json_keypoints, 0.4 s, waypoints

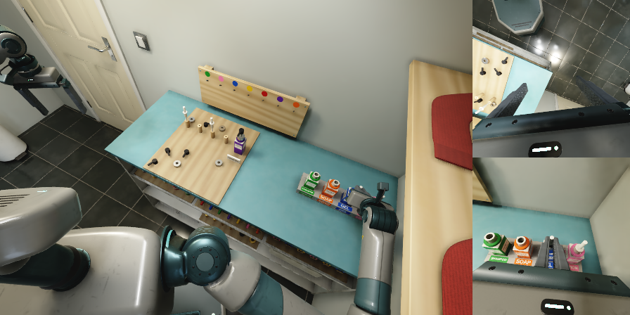R 282 -835 150, 64 -42 -64, -55 -84 0, 9. L 640 288 307, 0 0 -100, 0 100 0, 128. Base. Camera -26 -279 894, 56 -9 -82, -11 -99 4
{"right": {"points": [205.5, -784.5, 227.2, 290.5, -822.4, 150.1, 274.4, -847.1, 150.1]}, "left": {"points": [640.3, 288.3, 426.9, 640.0, 362.4, 307.0, 640.1, 214.4, 306.9]}, "base": [0.0, 0.0, 0.000]}

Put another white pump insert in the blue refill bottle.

{"right": {"points": [205.5, -784.6, 226.5, 297.3, -811.9, 149.3, 267.5, -857.6, 149.3]}, "left": {"points": [640.0, 288.4, 427.1, 639.8, 362.4, 307.1, 640.0, 214.4, 307.1]}, "base": [0.0, -0.1, 0.000]}
